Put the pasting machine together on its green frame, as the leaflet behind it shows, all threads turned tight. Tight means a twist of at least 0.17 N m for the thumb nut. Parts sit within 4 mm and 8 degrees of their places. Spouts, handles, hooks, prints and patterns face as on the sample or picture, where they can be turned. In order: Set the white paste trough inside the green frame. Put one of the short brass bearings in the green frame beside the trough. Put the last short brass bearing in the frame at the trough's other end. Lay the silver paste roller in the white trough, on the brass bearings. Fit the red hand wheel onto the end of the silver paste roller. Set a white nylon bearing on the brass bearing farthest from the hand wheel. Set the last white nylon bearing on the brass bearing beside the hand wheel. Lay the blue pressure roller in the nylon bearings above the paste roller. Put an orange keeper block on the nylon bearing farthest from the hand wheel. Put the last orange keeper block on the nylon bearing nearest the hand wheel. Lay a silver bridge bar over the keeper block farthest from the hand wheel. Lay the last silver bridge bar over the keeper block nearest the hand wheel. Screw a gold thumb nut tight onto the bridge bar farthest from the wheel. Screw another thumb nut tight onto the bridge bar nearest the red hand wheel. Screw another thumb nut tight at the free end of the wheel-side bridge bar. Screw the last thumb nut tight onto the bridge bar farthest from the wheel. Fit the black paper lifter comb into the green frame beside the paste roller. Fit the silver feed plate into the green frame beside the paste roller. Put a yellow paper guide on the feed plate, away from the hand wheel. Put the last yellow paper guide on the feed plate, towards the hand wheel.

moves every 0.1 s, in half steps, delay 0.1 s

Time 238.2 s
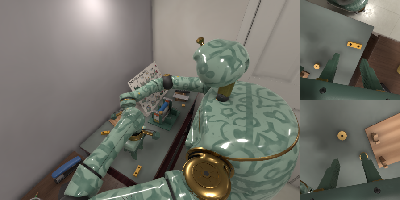C539 R471666377501600500446501584044e524614426 L485649331500600501460501408044e455604265

R479544478
R492534491
R499518499
R501506501
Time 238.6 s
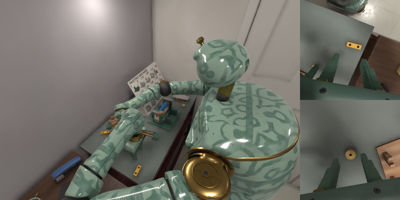C539 R466676371501600499445501583044e521619417 L485650331500600500460500408044e455605265

hold
hold
hold
hold
hold
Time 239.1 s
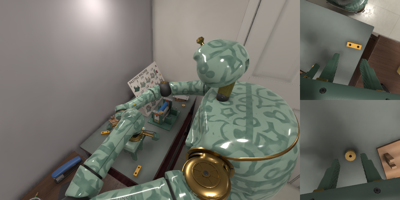C539 R466677371501600499445501583044e521619417 L485650331500600500460500408044e455605265

R501498501
hold
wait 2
R500514500501498501500
R499528499501496501500e503522492
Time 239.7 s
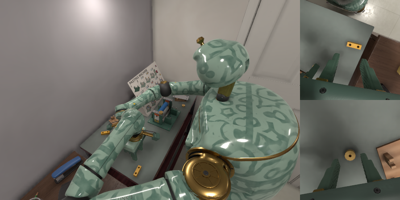C539 R466677372500600499445501583044e521619418 L485650331500600500460500408044e455605265

R499530499
R501524499
R501512499
hold
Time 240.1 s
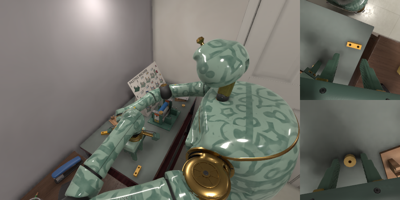C539 R465683371500600499443501582044e522623416 L485650331500600500460500408044e455605265

hold
R501500501500500500471
hold
hold
R501498499
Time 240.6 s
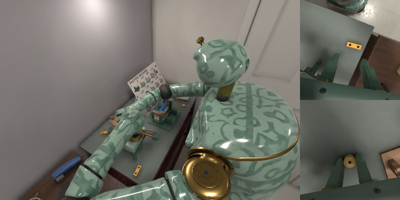C539 R465683372500600499443501582023e522624416 L485650331500600500460500408044e455605265

R501494499
R500476500
R501456501
R504438504500496500500
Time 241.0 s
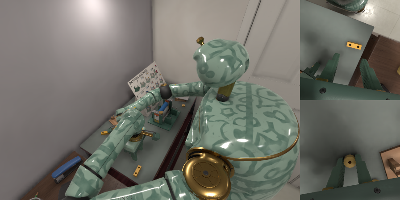C539 R465681371500600499443500582023e522623417 L485650331500600500460500408044e455605265

R510430510500490500500
R523434530499480499500
R540442550500474497500
R553454566501468499500
